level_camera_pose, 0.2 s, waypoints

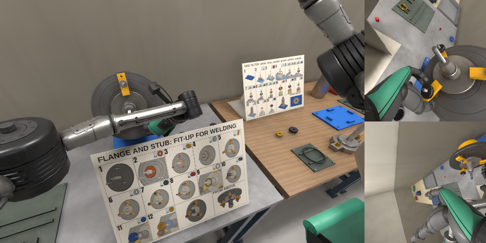R -123 -84 358, -79 -26 -56, -53 74 41, 96, tips 15 -12 123, 24 105 124, 6 106 125, -10 40 67, -21 39 60. L -106 386 456, -30 42 86, 57 -64 51, 52, tips 16 -13 124, 24 -80 125, 6 -81 125, -10 -40 66, -21 -39 60. Base. Head -18 40. Camera 564, 1 66 75, 100 -1 0
R469479340421474444447574541096t500500500i500500500m500500500r500500500l500500500 L474596364470542586557436551052t500500500i500500500m500500500r500500500l500500500 B500500500 E500500

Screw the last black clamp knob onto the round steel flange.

R476470352432430479429570493096m499500500 Lr500500499l499500499
